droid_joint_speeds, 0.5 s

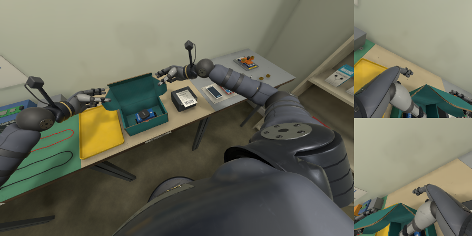R joints 37 60 -38 110 73 -37 85, 577 -179 197, 15 92 -35, 92 -26 -29, 96, tips 15 -12 123, 23 104 125, 6 106 125, -10 40 66, -21 39 60. L joints 50 48 -54 108 60 -39 98, 587 73 195, 8 -93 -36, -94 -19 29, 96, tips 15 12 123, 23 -106 124, 6 -107 125, -10 -40 66, -21 -40 59. Torso joints 669. Base. Camera 114 -33 568, 49 -26 -83, -47 -88 0

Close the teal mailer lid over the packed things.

[0.05, -0.26, -0.06, 0.13, -0.49, -0.20, 0.41, 0.00, 0.000, 0.000, 0.000, 0.000, 0.001, -0.002, 0.000, 0.000, 0.000, 0.000, 0.000, 0.000, 0.000, 0.000, 0.000, 0.03, -0.28, -0.05, 0.04, -0.36, -0.19, 0.31, 0.00, 0.000, 0.000, 0.000, 0.000, 0.000, 0.000, 0.000, 0.000, 0.000, 0.000, 0.000, 0.000, 0.000, 0.000, 0.000, 0.001, 0.000, 0.000, 0.000]
